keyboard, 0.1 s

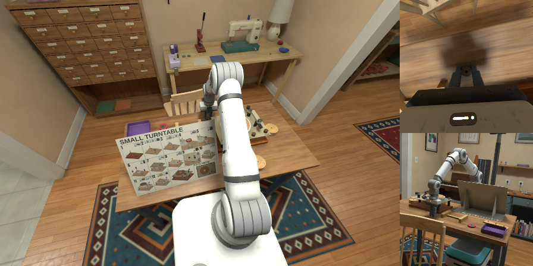R 55 731 725, 0 100 1, 99 0 11, 24. Base. Head -11 51. Camera 1546, 0 78 62, 100 0 0

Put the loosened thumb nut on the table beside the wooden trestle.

> z12
